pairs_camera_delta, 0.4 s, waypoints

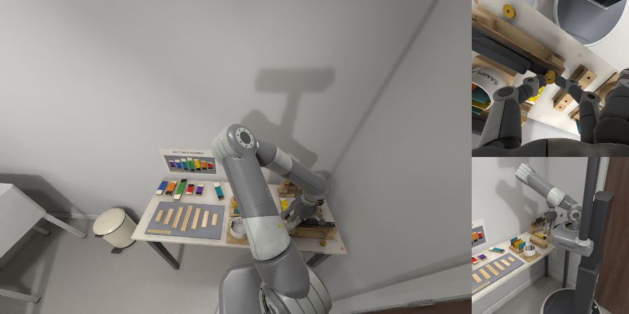R 315 319 805, 0 74 67, -91 28 -31, 17, tips 0 -21 176, 30 125 157, 0 19 178, -30 124 157. Base. Camera 922, 0 -74 -67

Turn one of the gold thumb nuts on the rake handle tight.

position x=+1 y=-5 z=-6 rotation rx=+0.0 ry=-30.8 rz=-28.0 grip=-1 thumb thumb_x=+0 thumb_y=+0 thumb_z=+0 index index_x=+0 index_y=+0 index_z=+0 ring ring_x=+0 ring_y=+0 ring_z=+0 | base forward=+0 left=+0 turn_left=+0.0
